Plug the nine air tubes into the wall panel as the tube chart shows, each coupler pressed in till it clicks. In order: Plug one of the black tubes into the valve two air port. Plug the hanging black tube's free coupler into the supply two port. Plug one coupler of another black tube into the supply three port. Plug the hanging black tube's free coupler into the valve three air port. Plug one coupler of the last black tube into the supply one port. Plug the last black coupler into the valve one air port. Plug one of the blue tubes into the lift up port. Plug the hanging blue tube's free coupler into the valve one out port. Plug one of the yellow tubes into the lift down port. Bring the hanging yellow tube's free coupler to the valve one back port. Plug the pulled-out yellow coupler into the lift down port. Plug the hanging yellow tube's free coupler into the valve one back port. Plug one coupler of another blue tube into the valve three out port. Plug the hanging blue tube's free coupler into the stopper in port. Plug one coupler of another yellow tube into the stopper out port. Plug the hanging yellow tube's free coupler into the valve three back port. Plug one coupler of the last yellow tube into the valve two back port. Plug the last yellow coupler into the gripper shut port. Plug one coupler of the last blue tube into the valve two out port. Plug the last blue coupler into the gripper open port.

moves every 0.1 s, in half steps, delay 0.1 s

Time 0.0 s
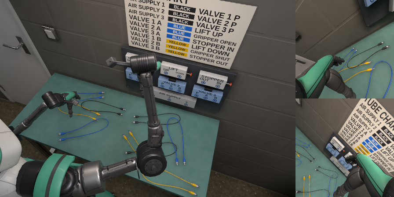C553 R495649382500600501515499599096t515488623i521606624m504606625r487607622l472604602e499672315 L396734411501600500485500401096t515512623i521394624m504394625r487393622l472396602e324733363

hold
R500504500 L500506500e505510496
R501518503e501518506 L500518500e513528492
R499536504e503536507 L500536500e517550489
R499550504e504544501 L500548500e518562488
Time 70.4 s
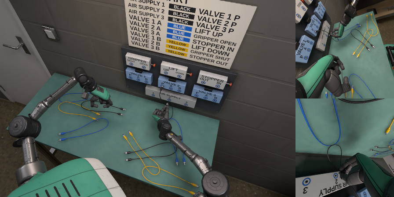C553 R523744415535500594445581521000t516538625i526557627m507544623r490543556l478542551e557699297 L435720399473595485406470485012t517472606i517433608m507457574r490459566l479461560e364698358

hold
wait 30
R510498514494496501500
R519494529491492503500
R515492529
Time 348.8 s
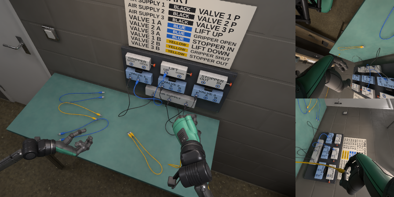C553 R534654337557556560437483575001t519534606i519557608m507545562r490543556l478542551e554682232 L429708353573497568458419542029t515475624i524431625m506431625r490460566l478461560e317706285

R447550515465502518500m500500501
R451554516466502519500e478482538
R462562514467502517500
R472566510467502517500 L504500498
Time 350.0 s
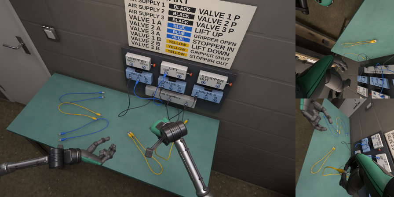C553 R512699344525597498440517578002t519534606i519557608m507545563r490543557l478542551e544682257 L457711343574497568459419542029t515475624i524431625m506431625r490460566l478461560e332711306

R477574514468502520500 L598506466
R480572513469500518500 L598508466
R482560510474500514500 L600508465
R486544507481502511500 L594506466
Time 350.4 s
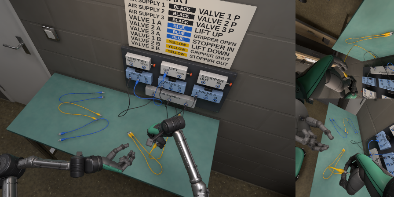C553 R507715346512596475437527573002t519534606i519557608m507545563r490543557l478542551e539688265 L478712336574497568458419542029t515475624i524431625m506431625r490460566l478461560e352713321

R492524505490502505500 L574504472
L552504479
L529502488
L516500494
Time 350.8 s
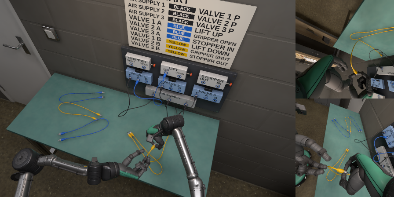C553 R505719347508594468437530572002t519534606i519557608m507545563r490543557l478542551e537691269 L493713331574497568458419542029t515475624i524431625m506431625r490460566l478461560e371714326

hold
hold
hold
hold
hold
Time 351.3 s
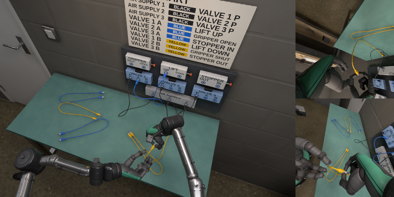C553 R505719347508595468437529572002t519534606i519557608m507545563r490543557l478542551e537691269 L494713331574497568459419542029t515475624i524431625m506431625r490460566l478461560e373714327

hold
hold
R500500500493500507500 L520506513506492494500
R500500500486500515500 L537510527512484489500
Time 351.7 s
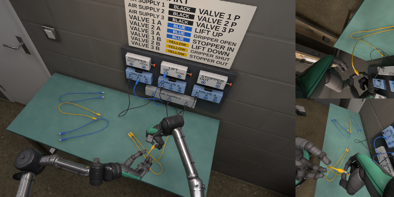C553 R505719347508594468437529572002t519534606i519557608m507545563r490543557l478542551e537691269 L494713331573496568458419541029t515475624i524431625m506431625r490460566l478461560e373714327

R502500501481500518500 L536510533508488491500
R502500501480500520500 L522508531
R500498500482500517500 L506508528
R498500499487500513500 L496510521
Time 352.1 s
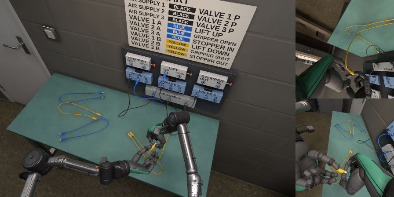C553 R505720346495589455433530568002t519534606i519557608m507545563r490543557l478542551e532693273 L501715338568490573451420534029t515475624i524431625m506431625r490460566l478461560e379717327

R498498499493500507500 L493508514
L495506508
hold
L499500502
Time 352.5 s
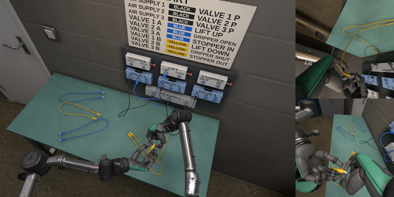C553 R504719346490587451431530566002t519534606i519557608m507545563r490543557l478542551e529694276 L500717341568490573451420534029t515475624i524431625m506431625r490460566l478461560e377718327

L500500500
hold
Lt500498500i500503500m500503500
Lt500496500i500505500m500505500
Li500506500m500505500
Lt500496500i500506500m500506500
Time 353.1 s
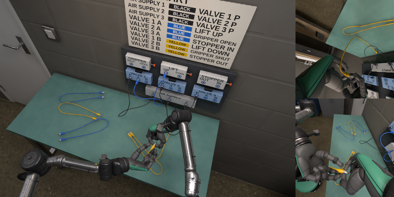C553 R505719346491587451431530566002t519534606i519557608m507545563r490543557l478542551e529694276 L500717341568490573451420534025t515474624i524434626m506433626r490460566l478461560e377718327

Li500506500m500506500
Lt500497501i500506500m500506500
Lt500497501i499506500m500506500
Lt500496500i499506500m500503500
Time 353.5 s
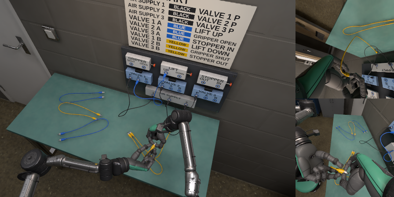C553 R505719346491587451431530566002t519534606i519557608m507545563r490543557l478542551e529694276 L500717341568490573451420534014t515470624i524441626m506440626r490460566l478461560e377718327

Rt500504499i501495497 Lt500494500i500506500m500500499
Lt500493499
Lt500496499i500504499m500503499
Lt501491497i498507497m500508498r500500498l501500499
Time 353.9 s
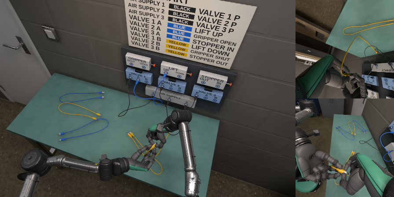C553 R505719346491587451431530566002t519534607i519557608m507545563r490543557l478542551e529694276 L500717341568490573451420534006t515465625i525446626m506442625r490460566l478461560e377718327

Lt501487496i497508497m499510497r500500497l501500497
Lt501487496i498507497
Lr500500497l501500497
Lr500500497
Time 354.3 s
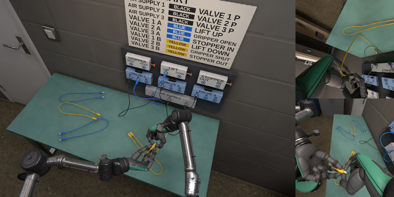C553 R504719346491587451431530566002t519534607i519557608m507545563r490543557l478542551e529694276 L500717341568490573451420534003t515464625i524448626m506444626r490460564l479461558e377718327

Lt501487496i498506498l500500498
Rt500503499i500497498 Lr500500497l500500498
Rt500501500i500499500
Rt500499500i500501500 Lt501488496r500499497l500499498
Rt500499500i500501500
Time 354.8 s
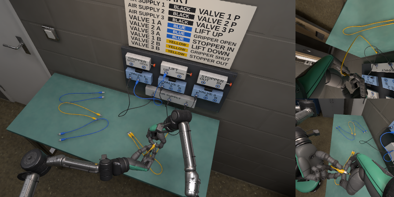C553 R505719346491587451431530566002t519533607i519557608m507545563r490543557l478542551e529694276 L500717341568490573451420534002t515464624i524449626m506443626r490460559l479461554e377718327

Rt500498500i500502499 Lm500508497l500499498
Rt500497501i500503500 Lr500499499
Rt500494500i500507500m500500502r500499501l500499501 Ll500499499
Rt499494500i499507500m500499505r500498503l500500503 Lr500499499l500499499
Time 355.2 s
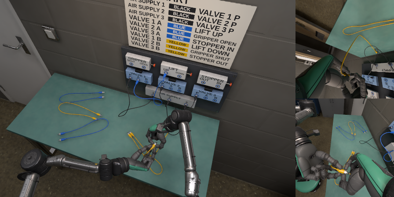C553 R505719346491587451431530566007t519531607i519560607m507545563r490543557l478542551e529694276 L500717341568490573451420534002t515464624i524449626m506443626r490459557l478459552e377718327

Rt499498499i499505500m500498507r500499503l501498505
Rm499499507r500497504l500499503
Rm499500505r500499506l501498504 Lr499498499
R502498501m500501503l500499504
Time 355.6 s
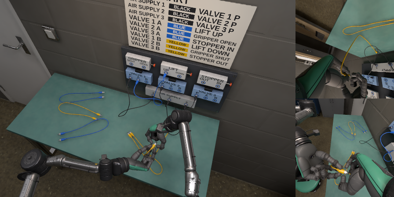C553 R505719346491587451431530566012t518527606i518566607m506543571r490540561l478540556e529694276 L500717341568490573451420534002t515464624i524449626m506443626r490458556l478458551e377718327

R504496505l501499503
R507488514m500500501
R514480523r500500501l500500501
R514478526m500500501
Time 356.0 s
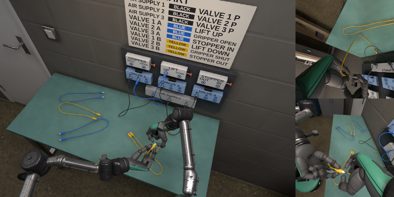C553 R506718348490587451431530566012t518527606i518566608m506544574r490540565l479539559e527693277 L500717341568490573451420534002t515464624i524449626m506443626r489457556l478458551e377718327

R511482519
hold
hold
hold
